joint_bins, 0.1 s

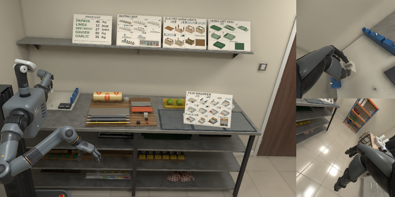R joints 1 65 1 138 48 -83 43, 492 -304 186, 0 0 -100, 100 -1 0, 96, tips 17 -13 122, 29 106 123, 6 107 125, -18 107 121. L joints -32 22 87 115 28 -94 18, -46 728 170, -1 0 -100, 2 -100 0, 8, tips 16 -31 123, 25 -65 124, 6 -45 64, -14 -43 57. Torso joints 676. Base. Camera 720 -1424 1131, 8 90 -43, 100 -6 6

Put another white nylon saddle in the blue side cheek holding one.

130 128 125 126 128 128 128 255 128 128 128 128 128 128 128 128 128 128 128 128 128 128 127 129 127 128 129 0 128 128 128 128 128 128 128 128 128 128 128 128 128 128 128 137
